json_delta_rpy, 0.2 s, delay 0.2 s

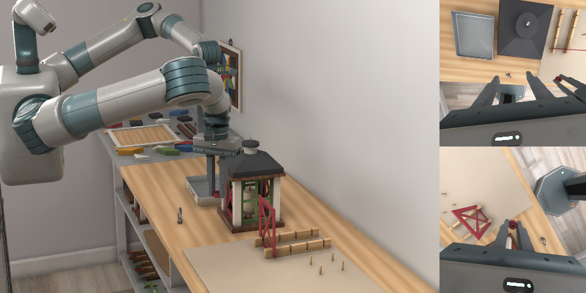R 547 -199 186, 0 0 -100, -79 62 0, 22. L 570 5 291, 0 0 -100, 27 -96 0, 76. Base. Camera 89 -1940 918, 25 92 -31, 97 -26 -1

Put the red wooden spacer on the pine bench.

{"right": {"position": {"x": -21.1, "y": 15.9, "z": -39.4}, "rotation": {"roll": 0.1, "pitch": -0.1, "yaw": -7.8}, "grip": 0.00}, "left": {"position": {"x": 33.1, "y": -5.4, "z": 10.7}, "rotation": {"roll": 0.0, "pitch": 0.2, "yaw": -7.0}}}
